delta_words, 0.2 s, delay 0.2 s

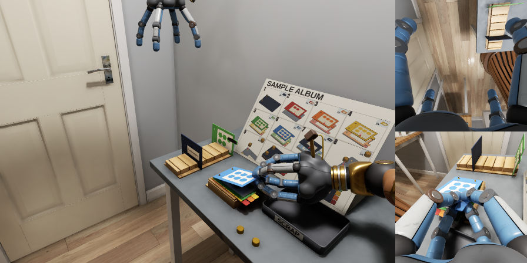R 170 416 553, -85 29 43, 47 78 41, 1, tips 0 -10 178, 10 0 177, 0 11 178, -11 0 177. L -107 104 926, 0 100 0, 97 0 -23, 195, tips 0 110 179, 110 0 179, 0 -110 179, -110 0 179. Base. Camera 496, 0 45 89, 100 0 0

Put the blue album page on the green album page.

R right 0 tipaway 0 open 4t500498500i502500500m500502500r498500500 L right 0 B500500500
